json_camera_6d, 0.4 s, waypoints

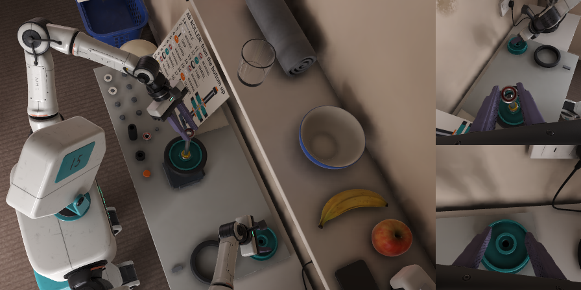R 170 339 1519, 50 25 83, 15 91 -37, 67. L -90 -42 1334, 41 64 65, -53 75 -40, 34. Base. Camera 1586, 13 -39 -91
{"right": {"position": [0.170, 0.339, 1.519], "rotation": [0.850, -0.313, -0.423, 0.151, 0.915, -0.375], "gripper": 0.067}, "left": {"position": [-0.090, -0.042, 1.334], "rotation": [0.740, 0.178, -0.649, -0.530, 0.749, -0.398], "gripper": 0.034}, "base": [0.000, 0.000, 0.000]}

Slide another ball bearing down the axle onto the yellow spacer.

{"right": {"position": [0.170, 0.339, 1.519], "rotation": [0.851, -0.313, -0.422, 0.151, 0.915, -0.374], "gripper": 0.067}, "left": {"position": [-0.103, -0.001, 1.431], "rotation": [0.740, 0.180, -0.648, -0.530, 0.749, -0.398], "gripper": 0.024}, "base": [0.000, 0.000, 0.000]}
